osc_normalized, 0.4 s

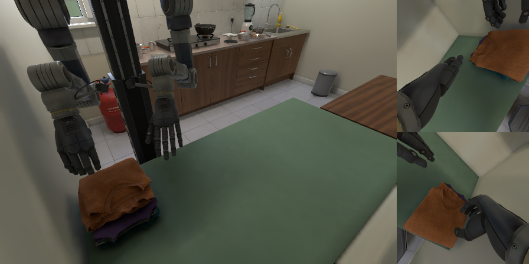R 367 -245 979, -11 -6 -99, 99 2 -11, 43, tips 15 18 124, 21 76 125, 4 77 125, -12 76 122, -28 78 109. L 377 -28 962, 0 0 -100, -90 44 0, 30, tips 56 -104 74, 26 -143 97, 5 -154 102, -17 -145 97, -40 -121 88. Base. Camera 838 -180 1354, -67 42 -61, 54 84 -2

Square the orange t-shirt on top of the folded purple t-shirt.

[0.279, 0.112, -0.115, 0.094, -0.034, 0.051, 0.34, 0.001, 0.024, -0.001, 0.000, -0.042, 0.000, 0.000, -0.036, 0.000, 0.000, -0.031, 0.000, -0.001, -0.030, 0.000, 0.000, 0.000, 0.000, 0.000, 0.000, 0.000, 0.39, 0.000, 0.000, 0.000, 0.000, 0.000, 0.000, 0.000, 0.000, 0.000, 0.000, 0.000, 0.000, 0.000, 0.000, 0.000, 0.000, 0.000, 0.000]
